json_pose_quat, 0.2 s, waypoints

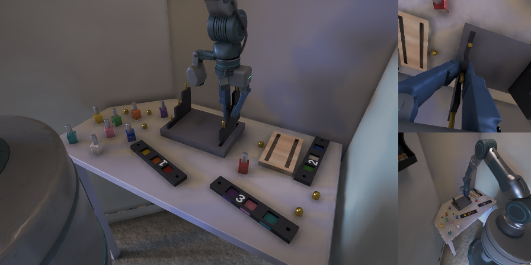R 593 -176 102, 4 -7 -100, 8 99 -7, 8. Camera 7 -354 475, 73 35 -59, 42 -91 -1
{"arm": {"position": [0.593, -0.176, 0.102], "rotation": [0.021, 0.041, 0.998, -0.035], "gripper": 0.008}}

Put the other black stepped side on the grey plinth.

{"arm": {"position": [0.594, -0.176, 0.096], "rotation": [0.021, 0.041, 0.998, -0.033], "gripper": 0.000}}
